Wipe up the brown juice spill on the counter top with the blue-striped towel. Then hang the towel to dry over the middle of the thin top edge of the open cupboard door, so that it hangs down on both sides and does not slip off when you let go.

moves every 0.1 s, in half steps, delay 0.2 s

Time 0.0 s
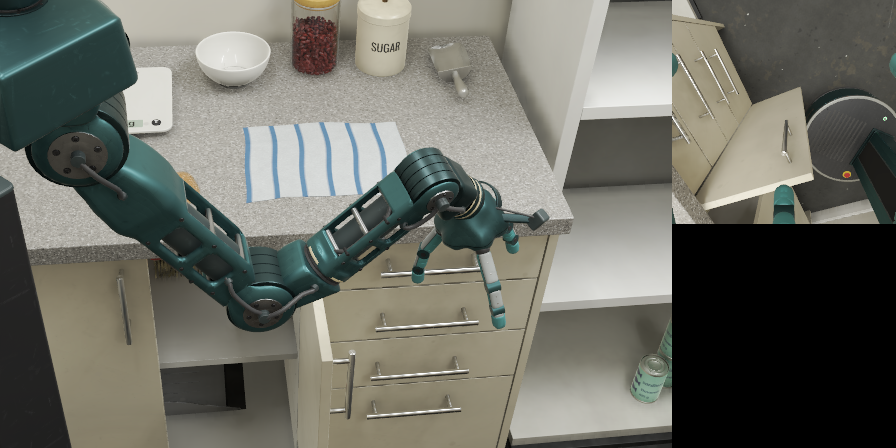C541 R564744509520598500431514429148t500416653i573542653m427542653e488728485

hold
R492500509499496497500t500506500i495497500m505497500
R481500524498492496500t500512500i490494500m510494500
R465502544496484492500t500511500i490494500m510494500
R450500563495474487500t500509500i491495500m509495500
R437502575494470484500t500506500i491495500m509495500
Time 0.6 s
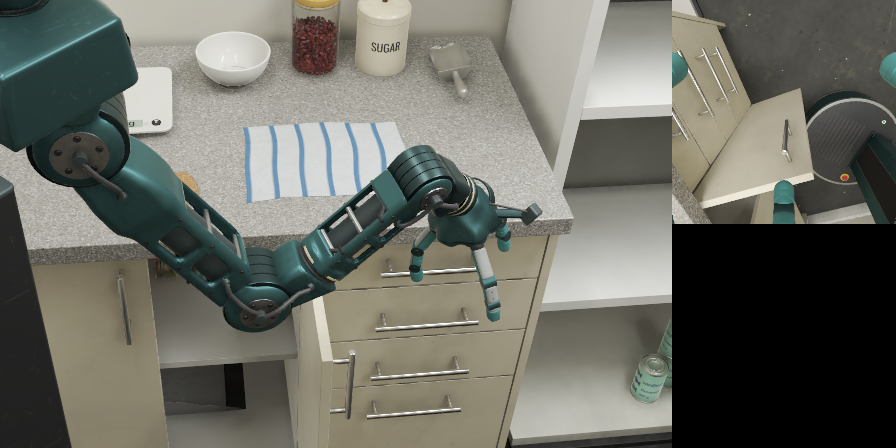C541 R562744512522598500434515426134t500425653i565538653m435538653e487729486

R434502579494468484500t500505500i491495500m509495500
R436504580493468486500t500505500i491495500m509495500
R437504578491470484500t500507500i491495500m509495500
R437504578491470484500t500508500i490495500m509495500
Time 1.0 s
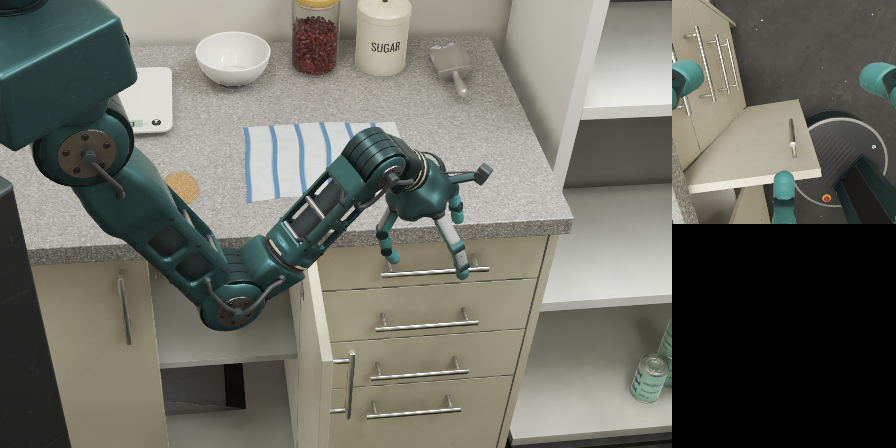C541 R549744527533594501454517413112t500433653i555532653m445532653e477734490

R437504578491470484500t500508500i490494500m510494500
R437504578490470486500t500508500i490494500m510494500
R438504577490472486500t500508500i491495500m509495500
R438506577491472484500t500508500i496497500m504497500
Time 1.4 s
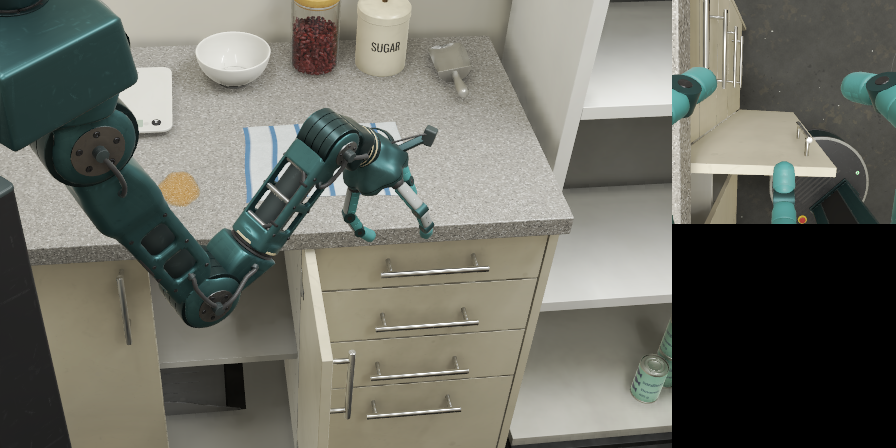C541 R537745543543590503475515404090t500442653i544525653m456525653e468737494

R439506575490472483500t500508500i497498500m503498500
R439508575490472483500t500502500
R439508575488474485500t500509498i486492496m514492496
R439510575488474485500t500503500i499500500m501499500
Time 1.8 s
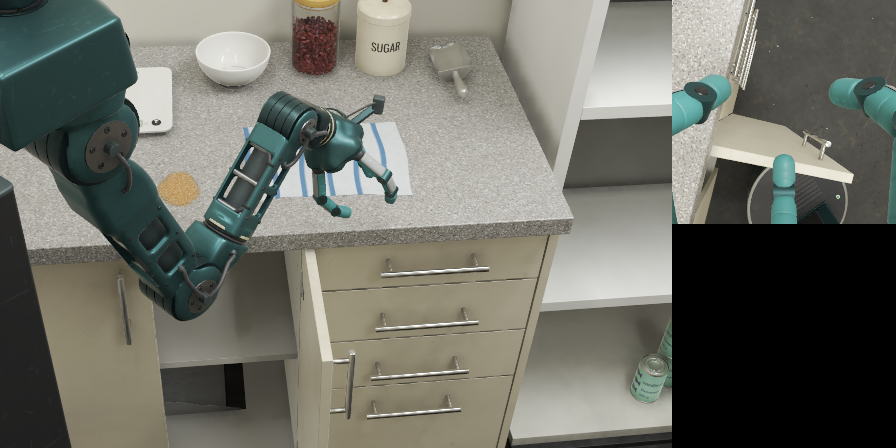C541 R525745559552585505496509400073t500452653i538522653m462522653e461738498

R439510575487474484500t500505500i502501500
R441512573487474484500
R441512573487474484500m497502500
R443512573487476484500
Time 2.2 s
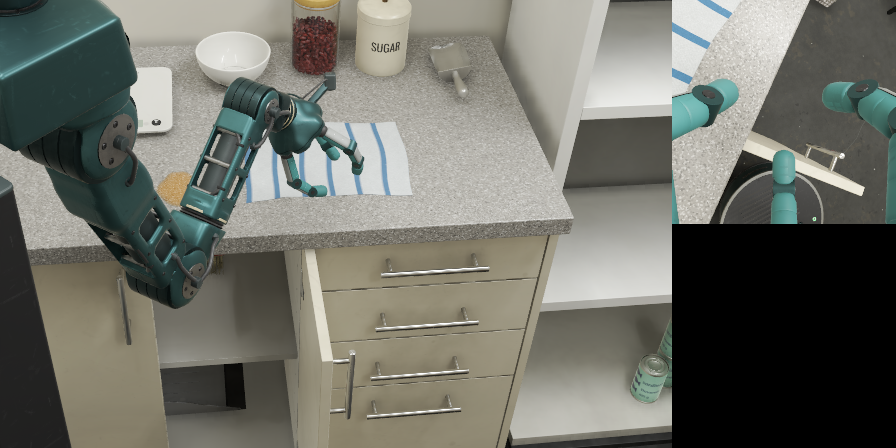C541 R512747575561579508515499401066t500457653i535520652m465520653e456737502

R442514574487476484500
R441514573487476484500
R442514572487476484500
R442514572485478483500
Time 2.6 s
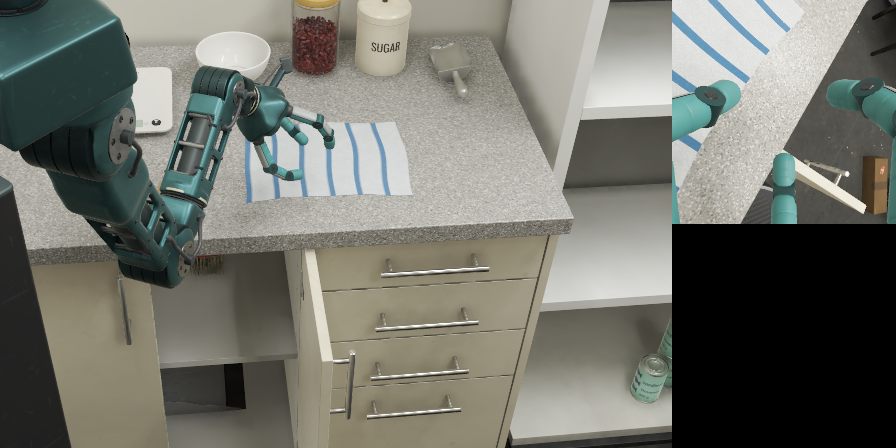C541 R501750590568572512531486406068t500458653i536521652m464521652e451736509

R442514572485478483500
R442514572485478483500
R443514570485480483500
R451512561488482485500
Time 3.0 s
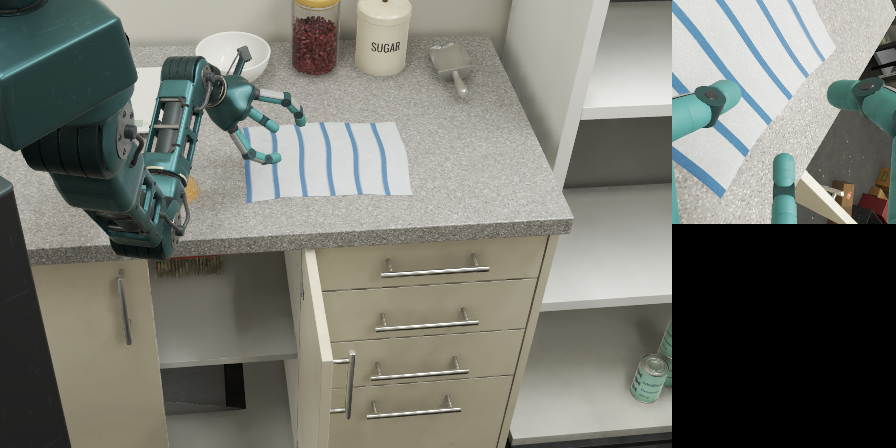C541 R489753605575565515542472414068t500458653i536521652m464521652e446732518

R460510548491486489500
R476506528495490494500
R489502512
hold
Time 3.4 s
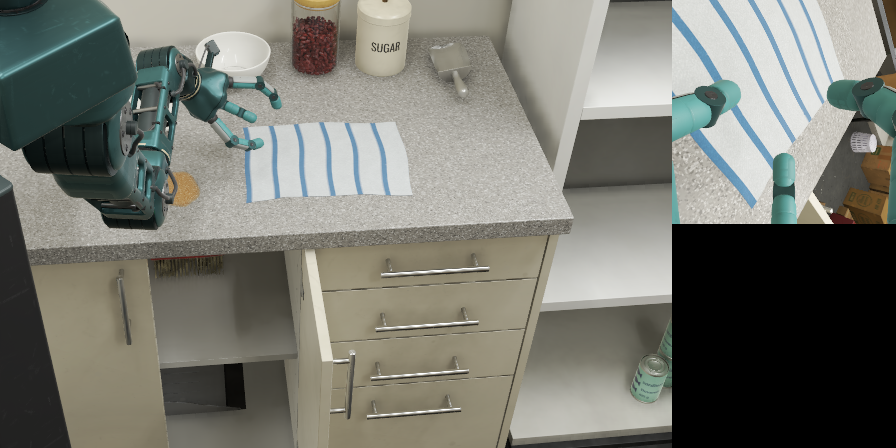C541 R479755617579558518548460422068t500458653i536521652m464521652e442726527

R501500498500500500500
hold
hold
R503510499
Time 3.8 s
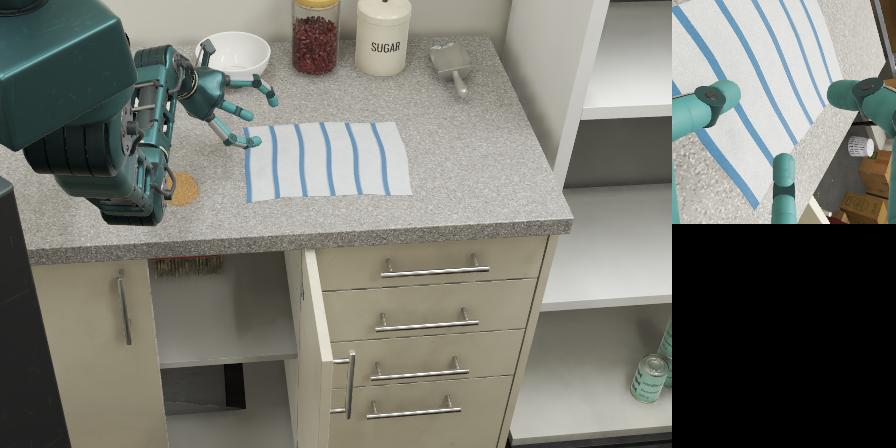C541 R479755618579558519549459423068t500458653i536521652m464521652e441725528

R508524498
R511540498
R514548497
R511548498
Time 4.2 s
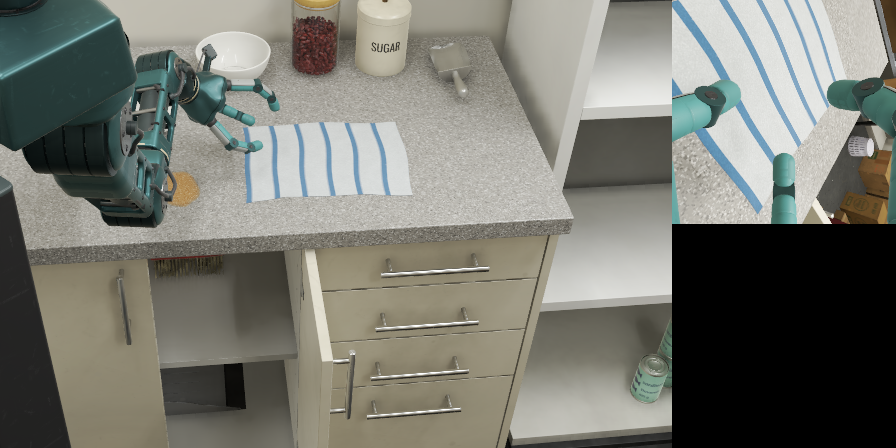C541 R480758617579558519549459423068t500458653i536521652m464521652e441725527

R508544498
R504538501
R503532499
R500524500
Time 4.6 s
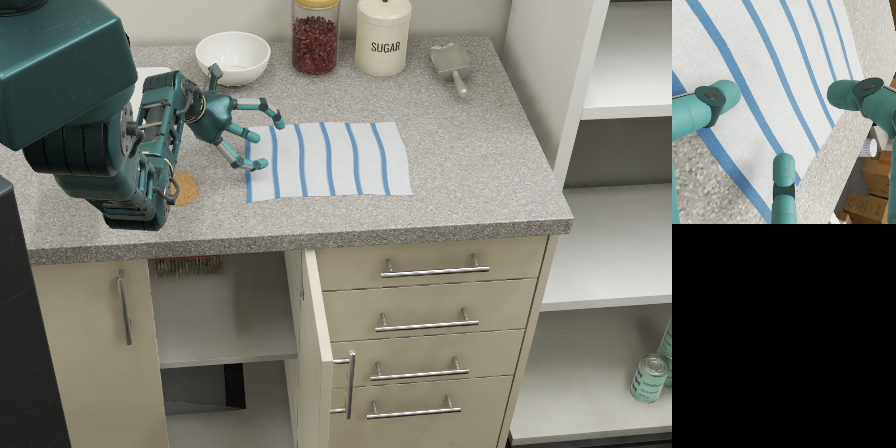C541 R482768617579558519548459423068t500458653i536521652m464521652e442726526

R500520500
R500514500
R500506500
hold
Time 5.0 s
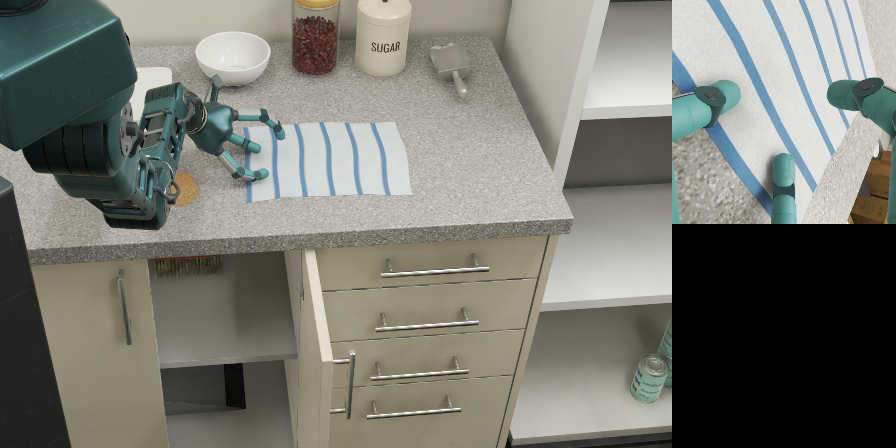C541 R482773617579558519549459423067t500458652i536521652m464521652e442726527

hold
R499508497t500503500i497498500m503499500
Rt500505500i496498500m504498500
R499510497m504498500
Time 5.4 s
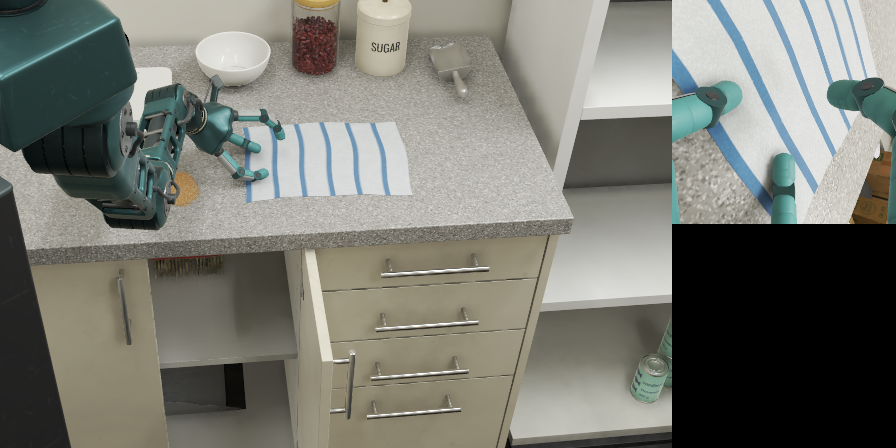C541 R482773617579558520549460422067t500459652i536521652m464521652e442726527

R498510499t500505500i496498500m504498500
Rt500504500i496498500m504498500
R498510496t500504500i496498500
Rt500504500i496498500m503498500
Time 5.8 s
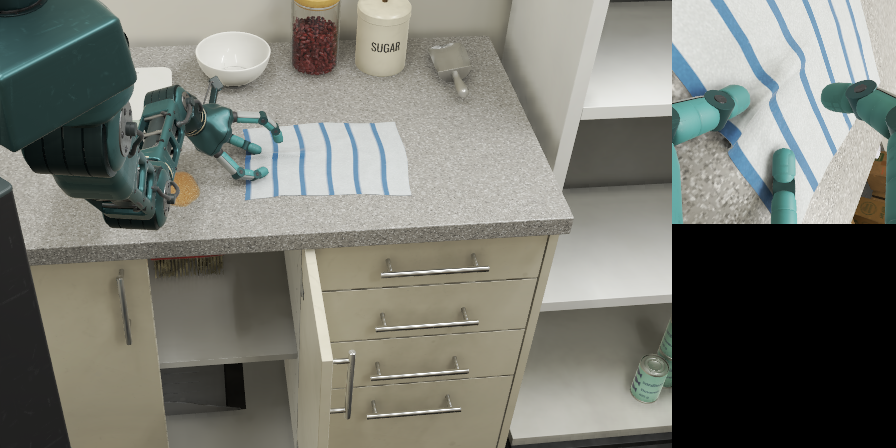C541 R481773617579558520549460423055t500465652i532519652m469518652e442726527

R497508498t500504500i496498500m503498500
R497510498t500504501i496498500m503498501
Rt500503501i496498500m503499501
R498510499t500504501i496498500m502499501
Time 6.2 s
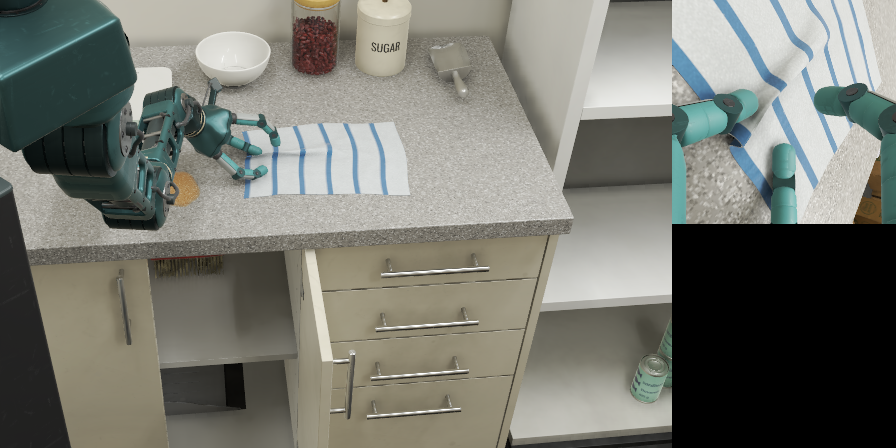C541 R481774617579558520549459423043t500471652i528516652m474515651e442726527

R498510499t500505500i496498500m503498500
R498510496t500505500i496498500m503498500
R498510496t500505500i496498500m503498501
R497510498t500504500i496498500m502499501
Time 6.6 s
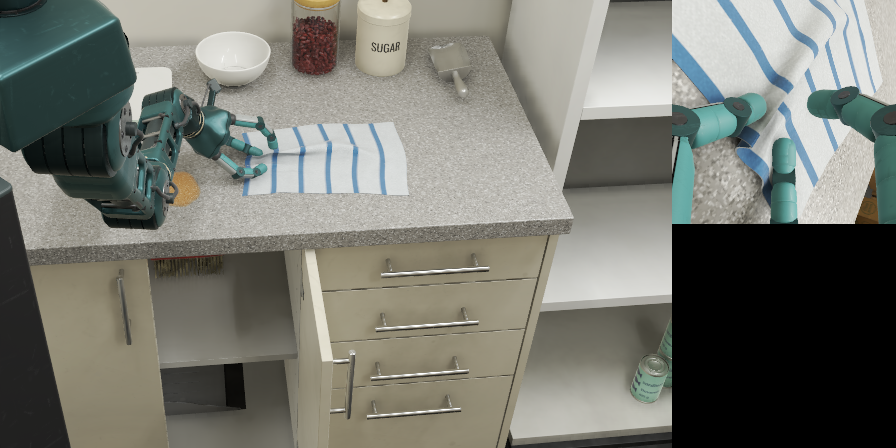C541 R481775617579558520549459423032t500478652i523513652m479512652e442726527

Rt500504500i496498500m502499501
R498510499t500504500i496498500m502499501
R498510499i496498500m502499501
R497510498t500503501i496498500m502499501
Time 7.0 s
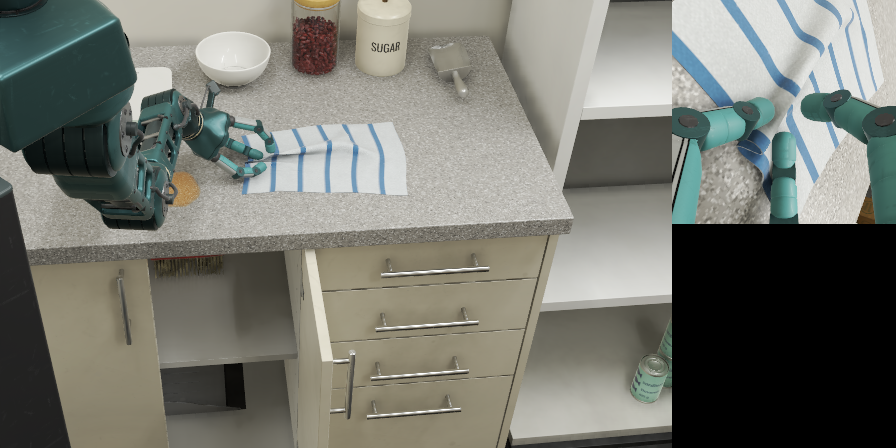C541 R480775617579558520549459423021t500484652i519511652m484509651e442726527

Rt500503501i496498500m502499501
R498508499t500503501i496498500m502499501
R498508499t500504500i496498500m502499501
Rt500504500i496498500m502499501
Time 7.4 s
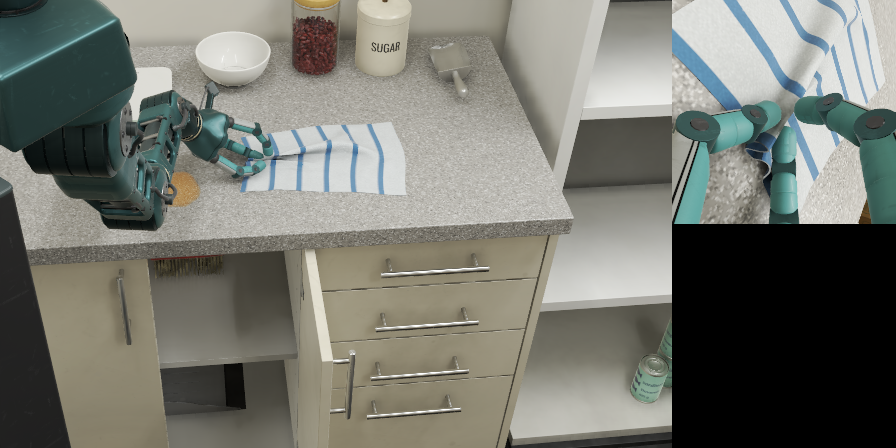C541 R480776617579558520549459423010t500489652i515508652m489506651e442726527

Rt500505500i496497500m502499501
Rt500505500i496497500m503498501
Rt500501499i495497500m504498500
R501508498499500502500i495497500m501499500
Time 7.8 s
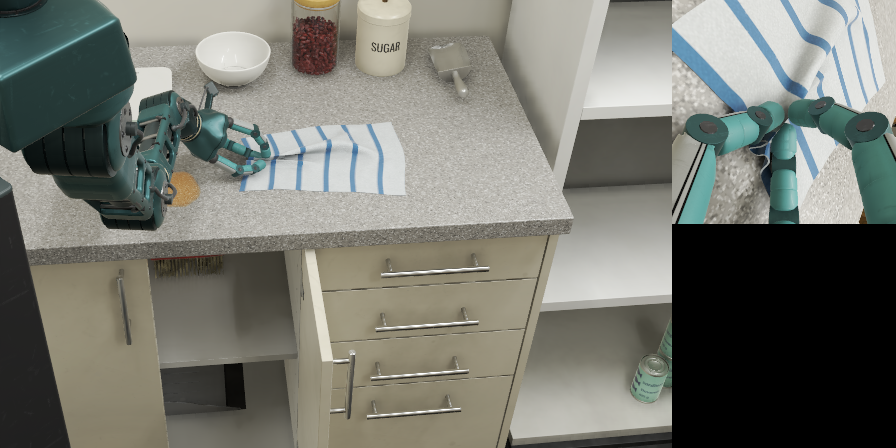C541 R480776617579558520549459423005t500491654i510506653m490506653e441726527

Ri495497499
Ri494497499
Ri494496499
hold
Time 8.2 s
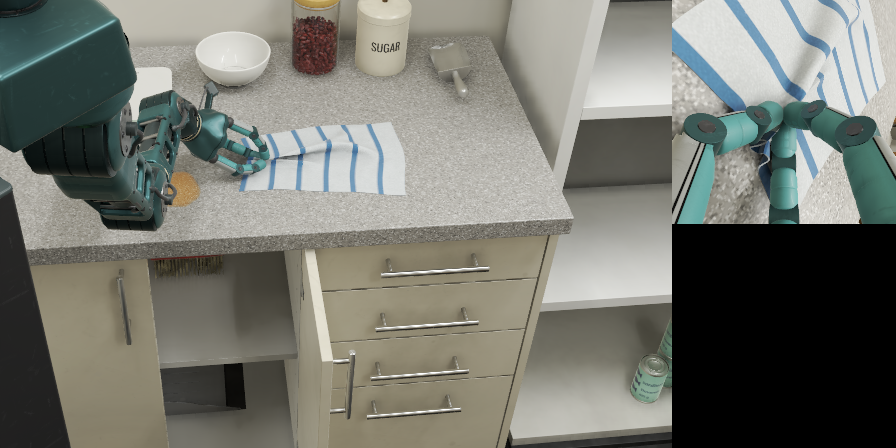C541 R480776617579558520549459423002t500490653i507504653m491505653e441726526

Rt500512494i485491490m515491491
Rt500524485i472484475m529483477
Rt500533476i464479460m538478463
hold
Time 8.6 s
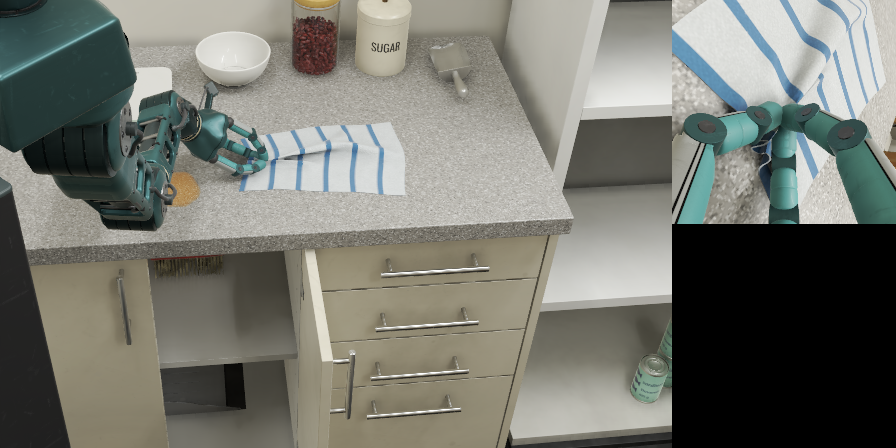C541 R480776617579558520549459423000t500491653i503502653m491505653e441726526

Rt500532477
hold
R496506495
R482506483
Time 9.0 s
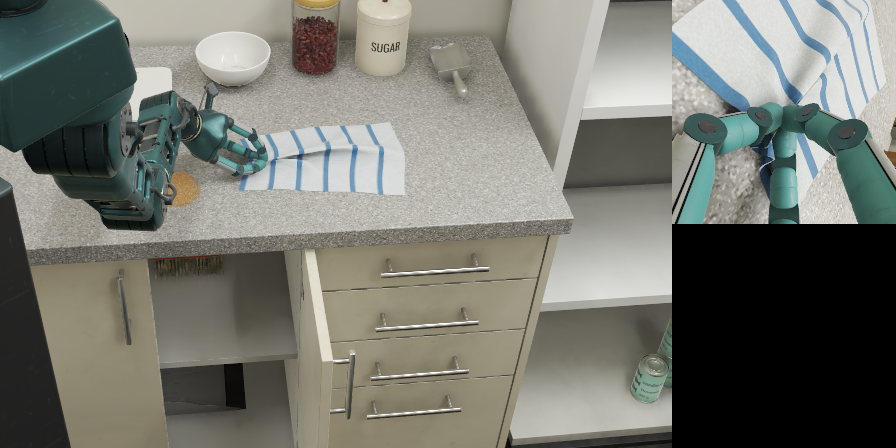C541 R480776617579558520549459423000t500492652i503502653m492505652e441726526

R466506468499500502500
R448504448498500503500
R437504436498500503500
R435504432498500503500
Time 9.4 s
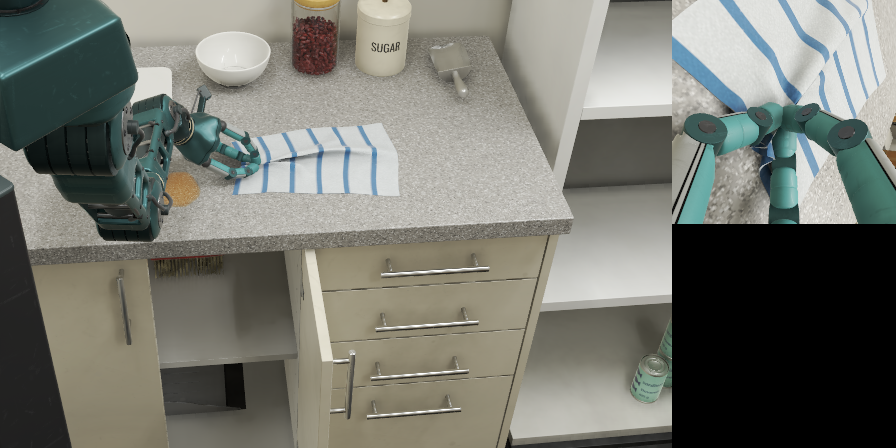C541 R475776613579558520549460423000t500492652i503502653m492505652e440729523

R438504431499502504500
R441504431499502504500
R441502438498500503500
R439502458
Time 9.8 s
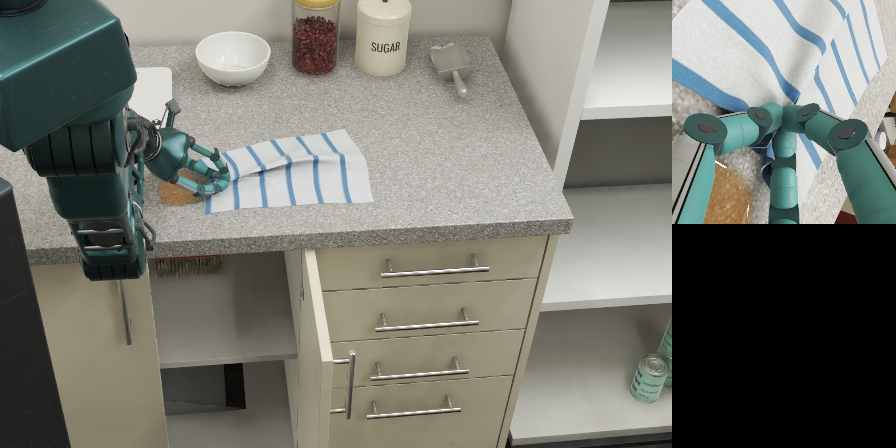C541 R462776599577560520550461423000t500492652i503502653m492505652e436735511

R442504489
R454504529
R463504550
R464504546500502500500
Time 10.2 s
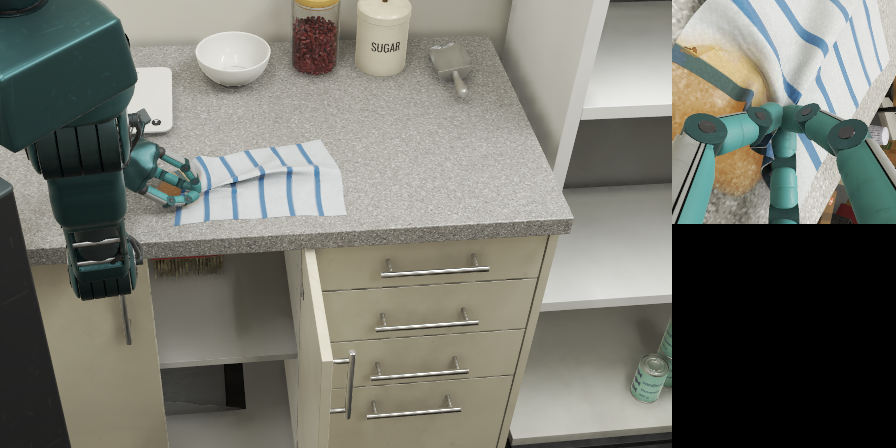C541 R451776593577561520551461423000t500492652i503502653m492505652e433738504

R467502516
R476502471499500502500
R482502449
R474502460i465480462
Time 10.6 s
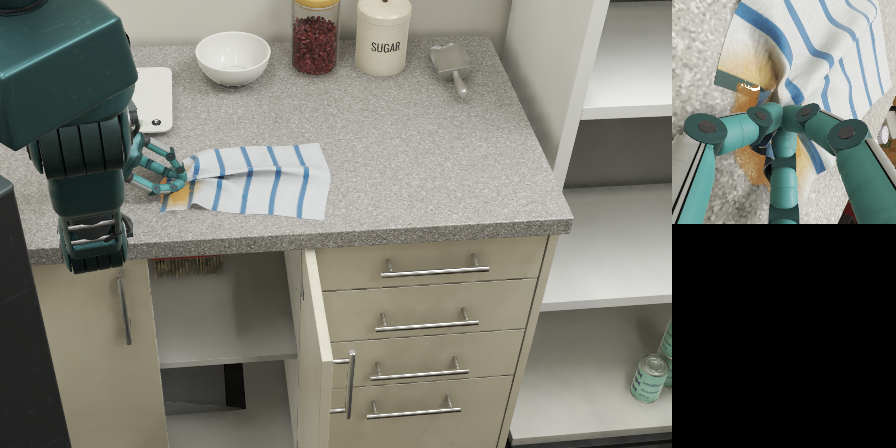C541 R444776600577561519550460423000t500492652i503502653m492505652e429734513

R466502494
R463504530500500500500
R462504545
R458502522
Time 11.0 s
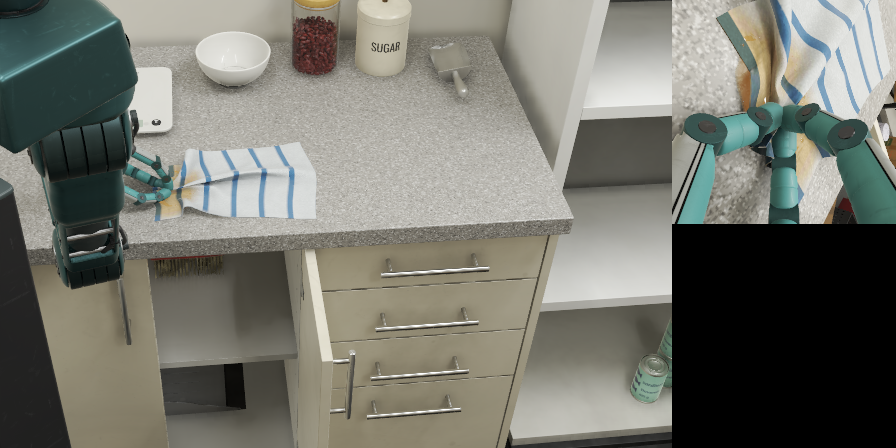C541 R438776594577561519550460423000t500492652i503502653m492505652e428736508

R460502485
R468502451
R471502444501500503500
R464502461
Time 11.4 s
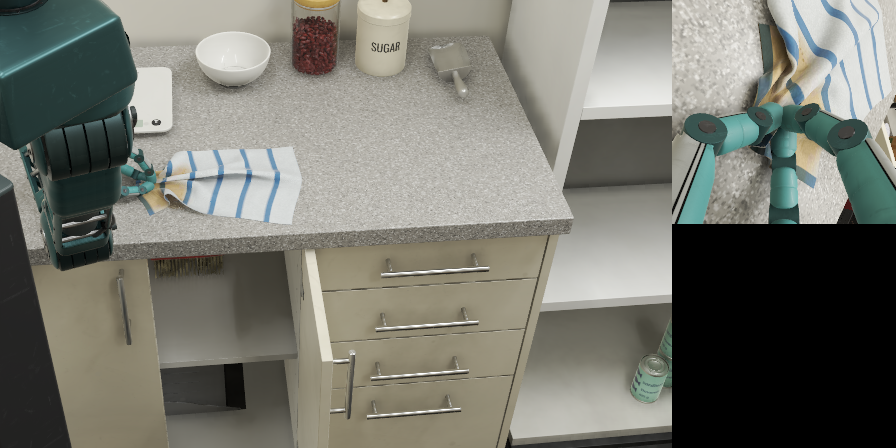C541 R430776597577561519550460423000t500492652i503502653m492505652e423732513

R457502492
R454504525498500499500
R453504538
R449502528
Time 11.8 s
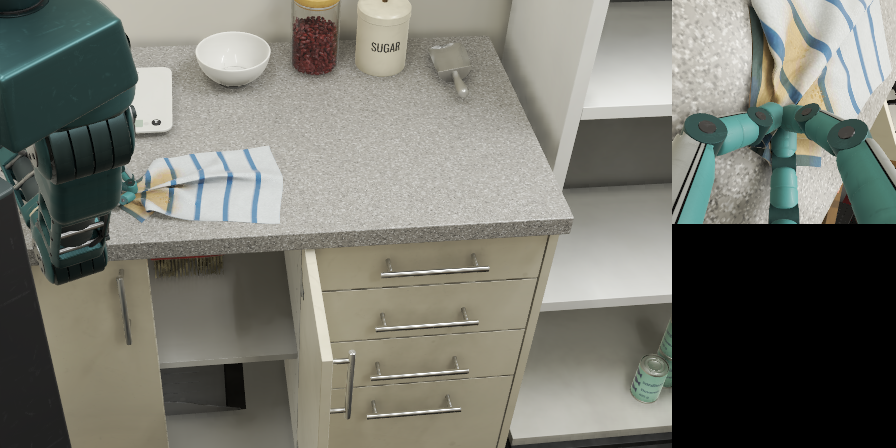C541 R423776591577561519551461423000t500492652i503502653m492505652e421734509

R449502507
R456502490
R467502480
R483502486
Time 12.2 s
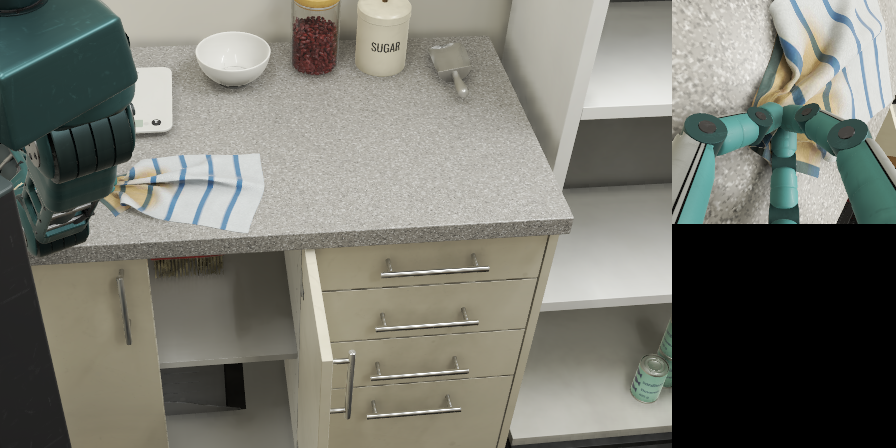C541 R413776596577561519550460423000t500492652i503502653m492505652e414728516

hold
hold
R510484500500500500500
R521462502499500497500
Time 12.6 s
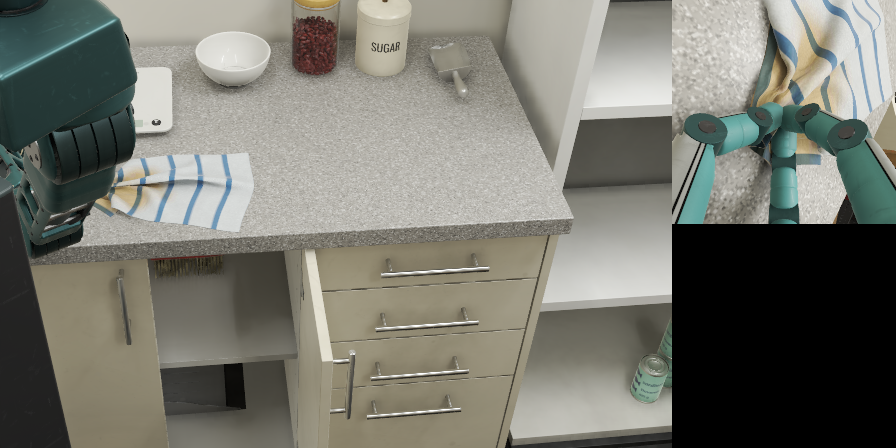C541 R410776593577561519551461423000t500492652i503502653m492505652e412728515

R535436505502500494500
R544420506503500492500
R554412503503500492500
R562412501501500491500
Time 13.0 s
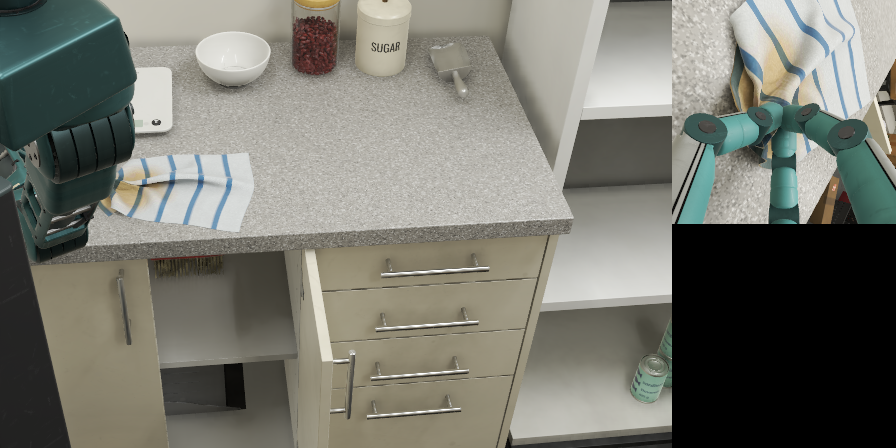C541 R415767594578559520550460423000t500492652i503502653m492505652e414729514

R570414500501500491500
R577420497501498491500
R582426493502498494500
R589430490502498494500
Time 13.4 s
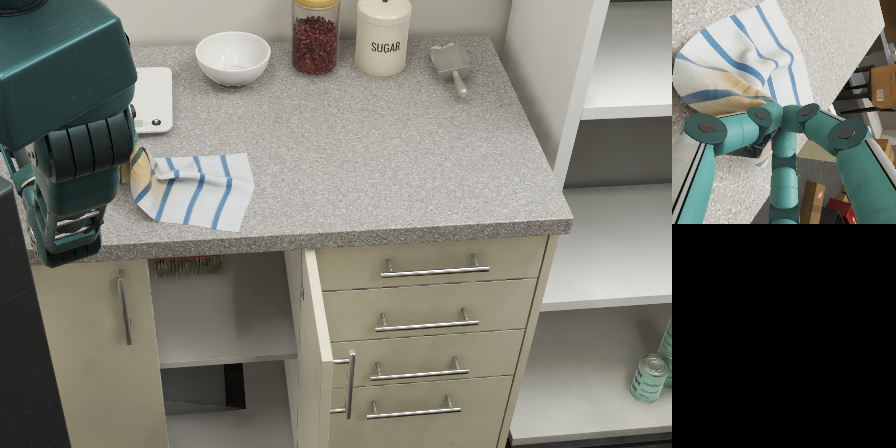C541 R428749594581555521548458423000t500492652i503502653m492505652e419731514

R592432490503496492500
R596436488501496491500
R596440488500496493500
R598444487502496494500
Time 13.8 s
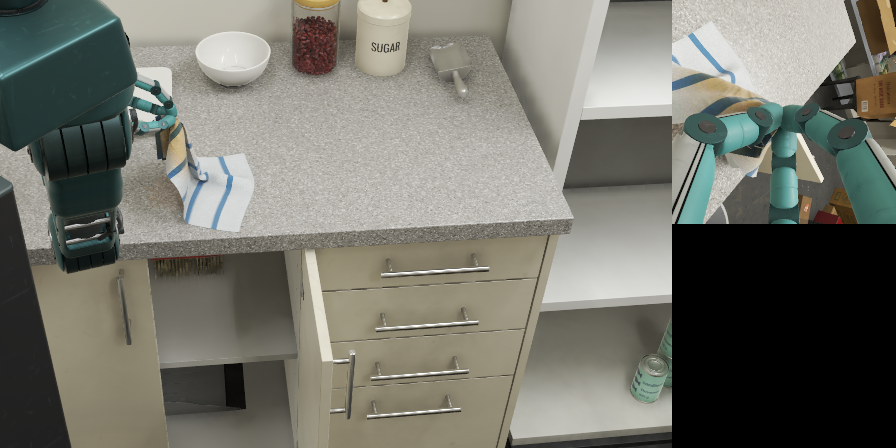C541 R446735592582551525549458424000t500492652i503502653m492505652e426733513

R602448485502496494500
R605454484502496494500
R606460483501496496500
R607468481501496496500
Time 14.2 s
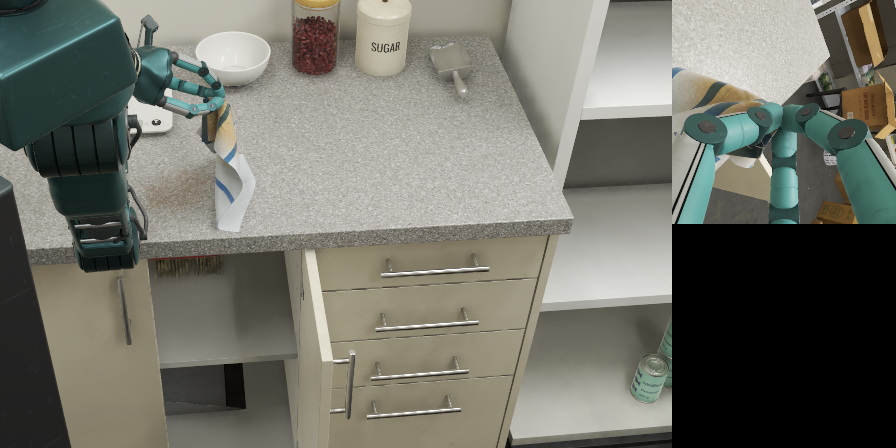C541 R467723589584547528550456425000t500492652i503502653m492505652e433734513

R610474480
R612484477502498497500
R612492474501496498500
R608500465501496498500
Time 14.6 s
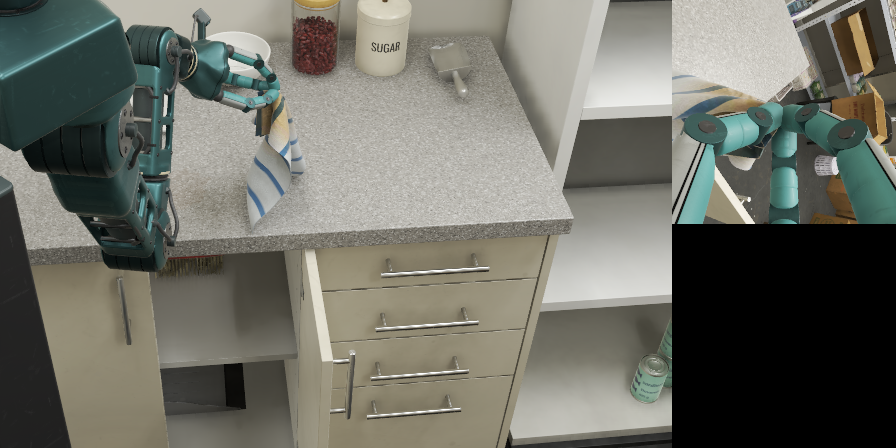C541 R489717586584545530550455426000t500492652i503502653m492505652e444734514

R601500450
R592502436500498500500
R574504420
R555506405499498502500
